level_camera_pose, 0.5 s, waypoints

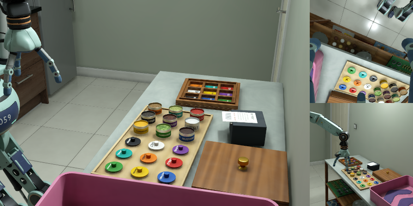R -352 401 1009, 1 100 0, 38 0 92, 142, tips 0 -82 147, 71 41 147, -71 41 147. Base. Camera 1484, 0 42 91, 100 0 0
R412600502501600500538500592142t500500500i500500500m500500500 B500500500

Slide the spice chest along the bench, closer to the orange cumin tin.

R413601502500600500538500592142 B605564542
